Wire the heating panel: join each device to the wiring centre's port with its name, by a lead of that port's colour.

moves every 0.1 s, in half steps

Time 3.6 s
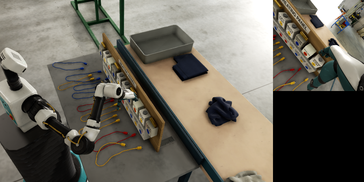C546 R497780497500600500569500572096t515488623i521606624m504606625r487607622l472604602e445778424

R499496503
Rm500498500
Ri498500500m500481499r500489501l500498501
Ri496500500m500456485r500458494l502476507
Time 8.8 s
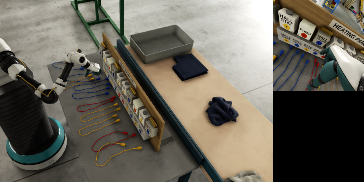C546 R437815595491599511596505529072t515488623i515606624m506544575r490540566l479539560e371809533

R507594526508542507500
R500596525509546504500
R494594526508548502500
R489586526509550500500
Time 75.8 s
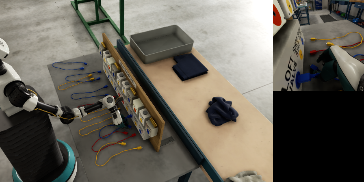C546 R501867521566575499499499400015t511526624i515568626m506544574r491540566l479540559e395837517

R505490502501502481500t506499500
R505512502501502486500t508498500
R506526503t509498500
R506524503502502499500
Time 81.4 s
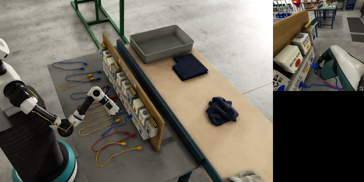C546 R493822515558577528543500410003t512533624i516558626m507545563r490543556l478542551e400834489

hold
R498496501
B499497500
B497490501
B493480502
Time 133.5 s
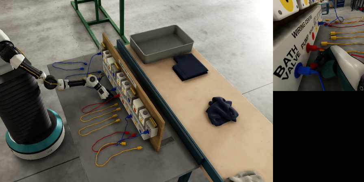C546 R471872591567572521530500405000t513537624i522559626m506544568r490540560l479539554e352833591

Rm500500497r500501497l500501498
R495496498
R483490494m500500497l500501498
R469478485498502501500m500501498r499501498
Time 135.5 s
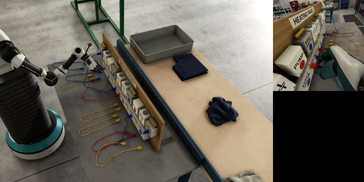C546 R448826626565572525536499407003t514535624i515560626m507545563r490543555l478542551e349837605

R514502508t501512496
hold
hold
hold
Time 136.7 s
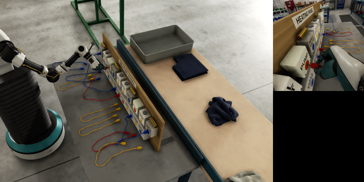C546 R452826628565573521531500405002t513535624i516560626m507545563r490543555l478542551e351834611

R506496503502502499500
R506498506500506500500
R505498509500510500500
hold
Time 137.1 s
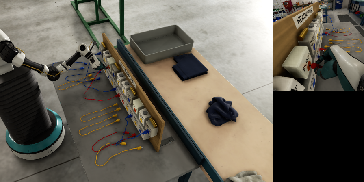C546 R453826629566573519527500404002t511535624i515560626m507545563r490543555l478542551e352832614

Rt503513496i502486495
Rt504515495i503484494
Rt504518494i503482493
Rt504520493i504480492
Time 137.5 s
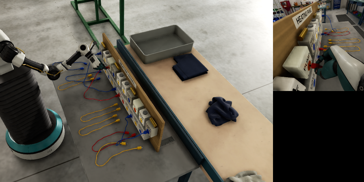C546 R453826629566573518526500403002t511535624i516560626m507545563r490543555l478542551e352832615

R502496504500502500500t506529487i506471486r500500501l500500501
R507498508500506500500t507534484i507466482
R509498513500510500500
R513500516501510497500t509533484r500500499l501500500
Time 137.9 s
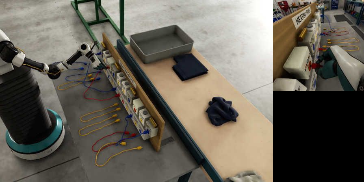C546 R454826629567573515522500402000t509537623i516560625m507545563r490543556l478542551e353830617

R516502516i507465481
R517502518500502500500
R515502515
R509502513
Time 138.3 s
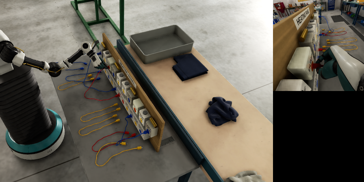C546 R456826631567573512518499402000t506539622i516560626m507545563r490543556l478542551e354827621

R509504513502498499500t514531485
hold
hold
R504500507t511524490i504473487
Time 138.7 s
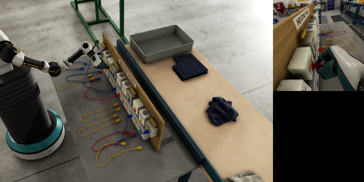C546 R456826631568573512517500402000t506539622i516560626m507545563r490543556l478542551e354827621

R501498502t504508498i501490497
R501496497500496500500t500499500i500501500
R502496495500494500500t500497500i499503500
R499498494500492500500t500495500i499504500
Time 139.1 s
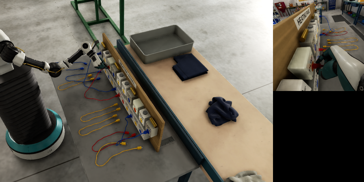C546 R456826631567573513520500402002t506536623i516563626m507545563r490543556l478542551e354828619

R496496493500490500500t505489501i499508500m500501503r500498504l501498502
R488494491500488500500t508488501i499505499m500499504l501497503
R481488490500486500500t507493501m500499508r500498507l500498506
R472486486500486500500t504498501i500499500m500499508r500500504
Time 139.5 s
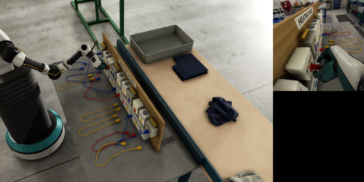C546 R455826629566573519527500404017t513525624i515568625m507544568r490541560l479539555e353831615

R463482482499488503500r500500504l500500503
R447478474498486505500t501501500i500499500l500500502
R438474470498482508500m500500502r500500502
R442480470497482506500r500500502l501500502
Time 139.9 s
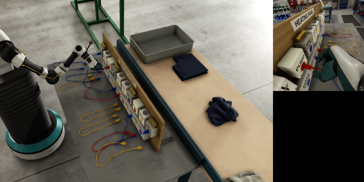C546 R446822624561575524537500407015t514525624i515568625m507544573r490541564l478539558e351835605

R454490475498484505500
R473496488r500499501
hold
R496496502
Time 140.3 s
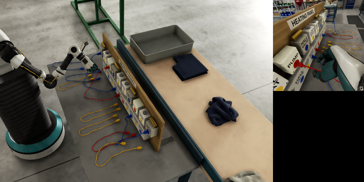C546 R440821621558577528543501410015t515526624i515568625m507543574r490540566l479539560e349836596

hold
hold
B500498500
B498493500
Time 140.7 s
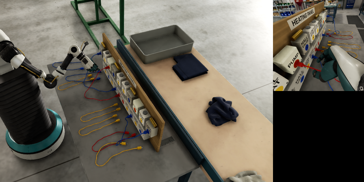C546 R440821621558577528543500410015t515526624i515568625m507543574r490540566l479539560e350836596

B496485500
B494476499
B492468499
B490463499
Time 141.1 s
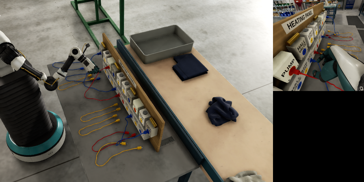C546 R444821613558577528543500410015t515526624i515568625m507543574r490540566l479539560e354836587

B489459499
B489457498
B489456499
R496496502 B489458499
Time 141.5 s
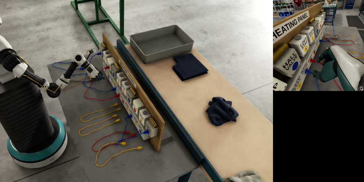C546 R453822595558577528543501410015t515526624i515568625m507543574r490540566l479539560e362836572

B489460499
B491464499
B492470499
B494478499
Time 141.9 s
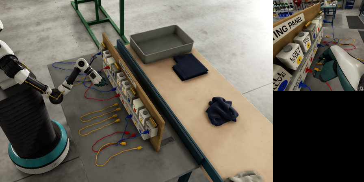C546 R460822581558577528543501410015t515526624i515568625m507543574r490540566l479539560e369836558

B496486499
hold
hold
hold
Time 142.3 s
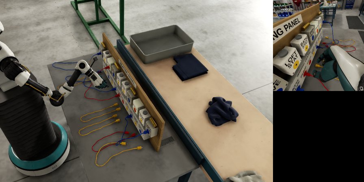C546 R461821578558577528542501409015t515526624i515568625m507543574r490540566l479539560e371837555

R503510494 B500499500
R509528479
R514546467
R515556464
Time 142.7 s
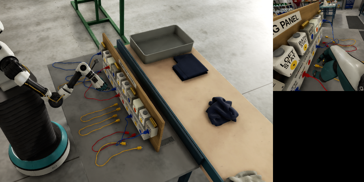C546 R463827574558577527542500409015t515526624i515568625m507543574r490540566l479539560e370837549

R517566465
R520574462499498498500
R522582456
R522582453
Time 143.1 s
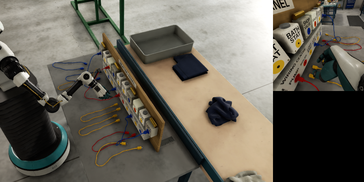C546 R468842567558577528543500410015t515526624i515568625m507543574r490540566l479539560e366838537

R523582455
R524580461
R522572474
R520556487
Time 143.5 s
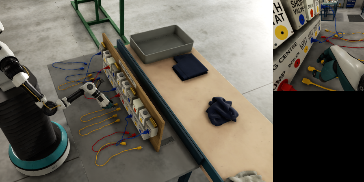C546 R473858559558577528543500410015t515526624i515568625m507543574r490540566l479539560e363839533

R515540498
R512524505
R506510506
hold
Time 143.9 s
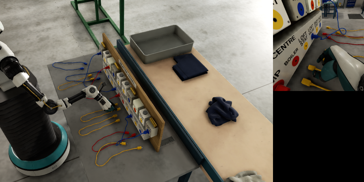C546 R476865559558577528543500410015t515526624i515568625m507543574r490540566l479539560e363840537

hold
hold
R505506502
R515516506
R518526508
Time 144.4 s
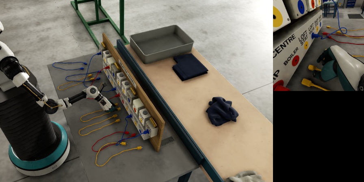C546 R477866559558577528543500410015t515526624i515568625m507543574r490540566l479539560e364840539

R518528508
R513524507
R505514504
hold
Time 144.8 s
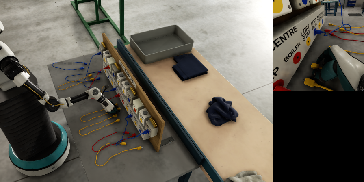C546 R480872561558577528543500410015t515526624i515568625m507543574r490540566l479539560e365840543

hold
Rt500504500i500496500
R498496501
Rt500504500i500496500
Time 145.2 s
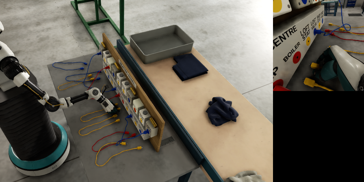C546 R480872561558577528543500410011t515528624i515565625m507543574r490540566l479539560e365840543

Rt500504500i500496500
Ri500496500
Rt500503500i500495500
Rt500504500i501495500
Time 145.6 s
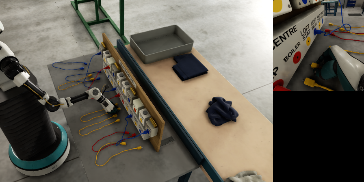C546 R480872561558577528543500410005t515532624i515561626m507543574r490540566l479539560e365840544

Rt500499500i500499500
Rt500508498i501492497m500500499r500500499l500500499
Rt501516494i502484493m500500497r500500497l500500497
Rt502523491i504479491
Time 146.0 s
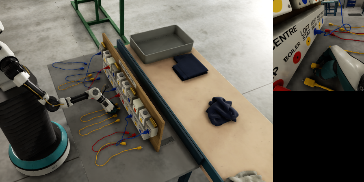C546 R480872561558577528543500410003t515533624i516558625m507544573r490540565l479539558e365840544

Ri504481492m500500497r500500497l501500497
Ri504480492m500500497r500500497l501501497
Rm500500497r500500497
Rt504520493i498479491m500500497r500500497l500500498
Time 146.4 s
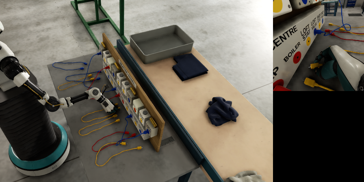C546 R480872561558576528543500410000t513536623i525557625m507544569r490540561l479540555e365840544

Rt507519493i495479490m500500497r500500497l500500498
hold
Rt509518493m500500497r500501498l500501498
R497496499t509520493i501479491m500500497
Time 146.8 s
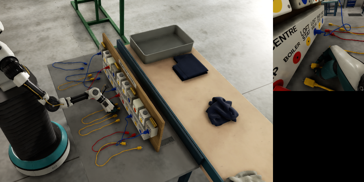C546 R480872561558577528543500410002t515534624i517558625m507544566r491540558l479540552e365840543

R488484495
R475468491t502521492i503481492m500501498r499501499l500501499
R462448501
R455436518500502500500
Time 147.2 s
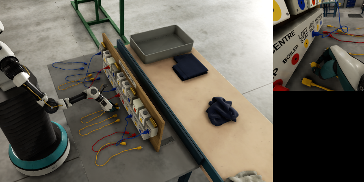C546 R477867560558577528543500410002t520534624i516558625m507545563r490541557l478541551e363840539

R451428543t499520492i504480491r500502499
R447428566500504500500
R447442586
R447458598500504500500
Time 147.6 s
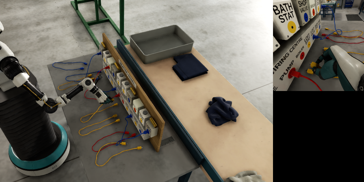C546 R467854571559576527541500409002t519534624i517559625m507545563r490543556l478542551e361843544

R448476604
R447488607500504500500
R449498606
R449500606500502500500
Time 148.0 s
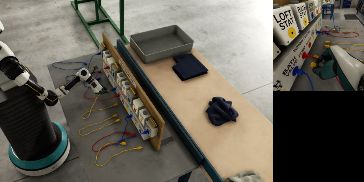C546 R456852592559577525539500408002t518534624i518559625m507545563r490543556l478542551e354848566

R451510602500502500500
R456520598500504500500
R485528577
R517526552
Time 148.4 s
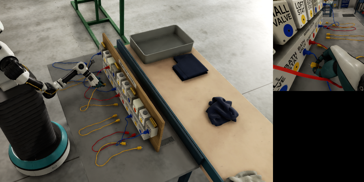C546 R449856610560577523537500407002t518534624i518559625m507545563r490543556l478542551e347847583

R534518529t499521492i502478491
R530508518
R518498508
hold
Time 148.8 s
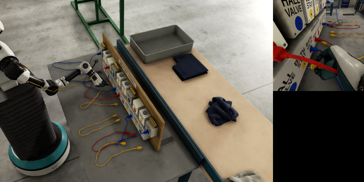C546 R455859615560577523537500407000t511536623i524557625m507545563r490543556l478542551e352843586

hold
hold
hold
R482494492
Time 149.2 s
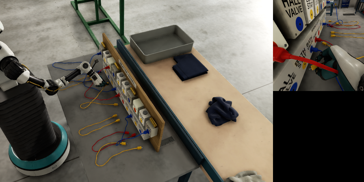C546 R455858615560577524537500407000t509536623i524556625m507545563r490543556l478542551e352843586

R465490483
R458476469
R466462455500498500500
R496462431
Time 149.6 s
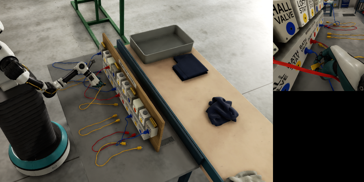C546 R449855609560577524538500407000t509536623i524556625m507545563r490543556l478542551e347847582

R527474412500496500500
R547486399
R549492395500496500500
R546496397
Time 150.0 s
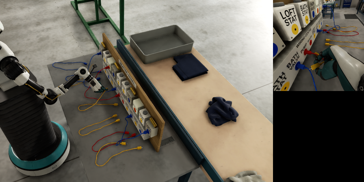C546 R457852591559577526540500408000t509536623i524556625m507545563r490543556l478542551e355848564

R544498398500496500500
R544506398
R545518400500496500500
R542540411
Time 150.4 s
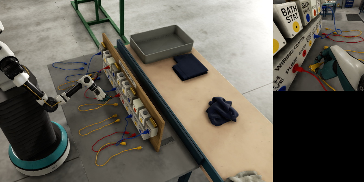C546 R466854570558577527542500409000t509536623i524556625m507545563r490543556l478542551e361843543

R539556426499496498500
R534564454
R531558481
R522546502
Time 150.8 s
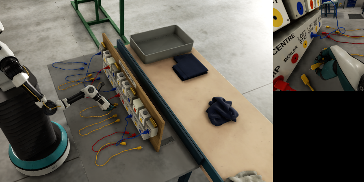C546 R474866560558577528544500410000t509536623i524556625m507545563r490543556l478542551e362841536

R516528507
R507512505
hold
hold
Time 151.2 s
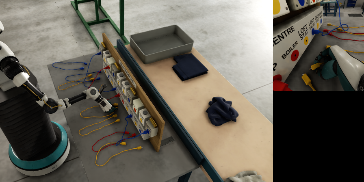C546 R477871561558577528544500410000t509536623i524556625m507545563r490543556l478542551e363841540

hold
hold
R496496502
hold
R496496502
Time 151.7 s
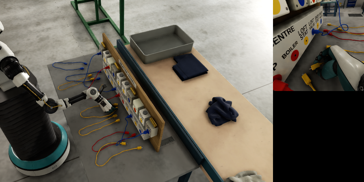C546 R476871561558576528544500410000t509536623i524556625m507545563r490543556l478542551e362841540

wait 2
R498498501
R498502501t506515495i496482492
Rt502505499i498495498
Rt500499500i500501500
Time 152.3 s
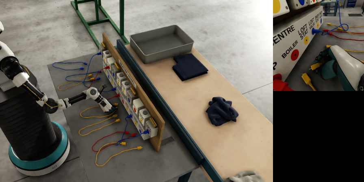C546 R476871561558576528544500410000t509536623i524556625m507545563r490543556l478542551e362842540

Rt500497500i500503500
Rt500495500i501504500
Rt503490501i497509500m500499505r500498504l500500503
Rt504488502i494509500m500498507r500499503l500499503
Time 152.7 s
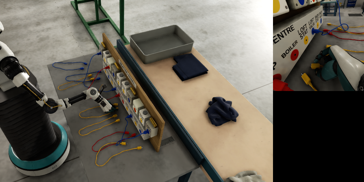C546 R476871561558576528544500410007t511532623i524563626m507544564r490542557l478541552e362842540

Rt505489502i494505500m500498507r500498507l501498506
Rt505493501i495501500m499500506r500500504l500499504
R498494501500500500500t502501500i497500500r500500504l500500503
Rt500504500i498500500m500501503r500500502l500500502
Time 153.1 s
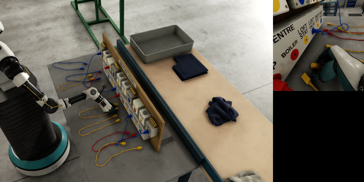C546 R476872561558577528544500410019t516522625i517568626m506543573r490541563l478540557e362842540

Rr500500502
R497490499t499502500i499500500
R492480498r500499501l500500501
R486468496r500499501
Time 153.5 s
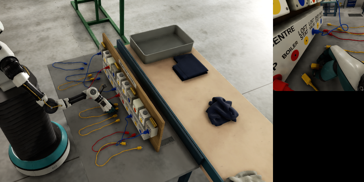C546 R476870561558577528544500410015t515525625i516568626m507544574r490541565l478540559e362841540

R480464493r500499501
R479468491l501499501
R484478493
hold
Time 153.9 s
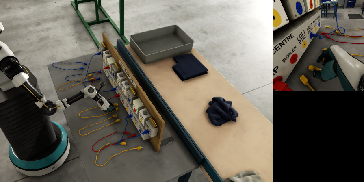C546 R473865559558576528544500410015t515525625i515568626m507544574r490540566l479539560e362840534

hold
hold
hold
R501500502500496500500
